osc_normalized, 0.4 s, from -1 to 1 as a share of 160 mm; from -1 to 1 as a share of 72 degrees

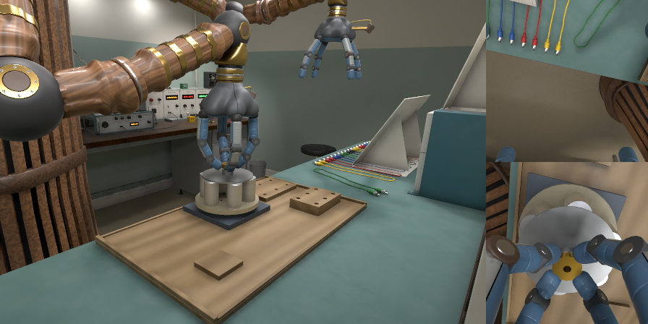R 472 -120 132, -1 0 -100, 36 -93 0, 26, tips 0 -23 178, 23 0 178, -1 23 178, -23 -1 179. L 777 327 338, 0 0 -100, 37 -93 0, 195, tips 0 110 179, 110 0 179, 0 -110 179, -110 0 179. Camera 548 -838 330, -5 96 -26, 100 6 3

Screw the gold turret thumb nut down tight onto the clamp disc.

[0.002, 0.001, -0.002, 0.001, -0.001, 0.207, 0.68, 0.000, -0.038, 0.004, 0.038, 0.000, 0.007, -0.001, 0.038, 0.007, -0.042, 0.002, 0.008, -0.002, 0.002, 0.001, 0.000, 0.000, 0.000, -1.00, 0.000, 0.000, 0.000, 0.000, 0.000, 0.000, 0.000, 0.000, 0.000, 0.000, 0.000, 0.000]
